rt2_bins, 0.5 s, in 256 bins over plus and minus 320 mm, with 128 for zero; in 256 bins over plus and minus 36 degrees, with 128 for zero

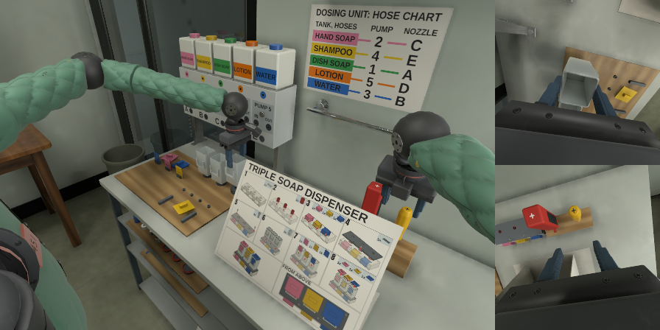R 765 -370 258, 33 1 -94, 1 -100 -1, 57. L 779 176 149, 0 0 -100, -100 -1 0, 55. Base. Camera 163 -458 669, 62 58 -52, 68 -73 0

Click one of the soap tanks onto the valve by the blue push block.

0 128 128 128 128 128 128 122 128 83 136 129 128 128 150 128 128 128
